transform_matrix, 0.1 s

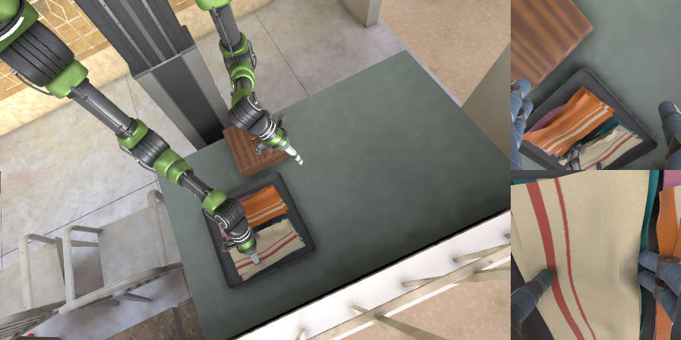R 579 -23 22, 1 0 -100, -100 5 -1, 86, tips 0 -52 146, 12 51 147, -12 51 147. L 383 203 191, 0 0 -100, 76 65 0, 126, tips 0 75 145, 12 -74 147, -12 -74 147. Base. Camera 813 119 1081, -43 -1 -90, 41 89 -20
right matrix: -0.052 -0.999 0.008 0.579 -0.999 0.052 -0.001 -0.023 0.001 -0.008 -1.000 0.022; gripper: 0.086; thumb: 0.000 -0.052 0.146; index: 0.012 0.051 0.147; middle: -0.012 0.051 0.147
left matrix: -0.648 0.762 -0.005 0.383 0.762 0.648 0.000 0.203 0.003 -0.004 -1.000 0.191; gripper: 0.126; thumb: 0.000 0.075 0.145; index: 0.012 -0.074 0.147; middle: -0.012 -0.074 0.147
base: 0.000 0.000 0.000

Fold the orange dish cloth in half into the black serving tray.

right matrix: -0.052 -0.999 0.006 0.579 -0.999 0.052 -0.001 -0.023 0.000 -0.006 -1.000 0.021; gripper: 0.062; thumb: 0.000 -0.035 0.145; index: 0.012 0.039 0.147; middle: -0.012 0.038 0.147
left matrix: -0.648 0.762 -0.005 0.383 0.762 0.648 0.000 0.203 0.003 -0.003 -1.000 0.191; thumb: 0.000 0.075 0.146
